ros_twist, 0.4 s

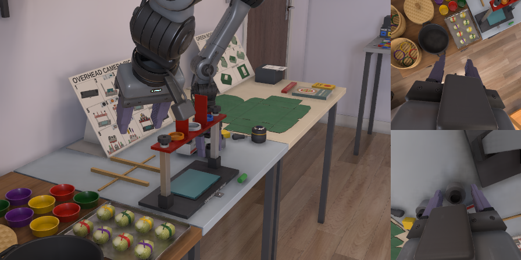R 370 -373 808, -10 7 -99, 56 83 0, 70. L 376 422 1194, 33 -46 -83, -81 -58 0, 50. Base. Camera 146 1190 1480, 16 -92 -35, -98 -17 0

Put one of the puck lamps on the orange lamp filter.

right_twist: {linear: {x: 0.001, y: 0.000, z: 0.001}, angular: {x: 0.00, y: 0.00, z: 0.00}}
right_gripper: {position: 0.039}
left_twist: {linear: {x: 0.000, y: 0.000, z: 0.000}, angular: {x: 0.00, y: 0.00, z: 0.00}}
left_gripper: {position: 0.050}
cmd_vel: {linear: {x: 0.000, y: 0.000}, angular: {z: 0.000}}
